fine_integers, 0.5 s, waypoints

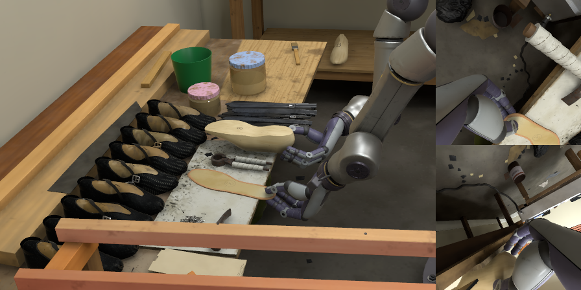R 597 -202 27, 97 5 23, 6 90 -44, 56, tips 17 15 137, 26 87 138, 6 88 138, -15 88 134. L 653 -12 11, 78 -60 -17, 13 -11 99, 8, tips 17 -39 137, 23 -63 138, 6 -64 138, -13 -62 134. Camera 740 1017 780, 2 -86 -52, -100 3 -9
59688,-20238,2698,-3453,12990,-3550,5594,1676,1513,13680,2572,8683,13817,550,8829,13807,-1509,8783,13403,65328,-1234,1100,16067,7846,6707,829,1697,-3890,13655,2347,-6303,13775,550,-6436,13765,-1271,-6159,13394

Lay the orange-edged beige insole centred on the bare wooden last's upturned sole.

59780,-20341,2709,-3526,12989,-3609,3518,1679,2819,13587,2501,7866,13717,550,8223,13705,-1473,7990,13403,65408,-1299,1083,16109,7907,6652,0,1696,-4527,13679,2328,-5644,13779,550,-5745,13734,-1248,-5602,13393
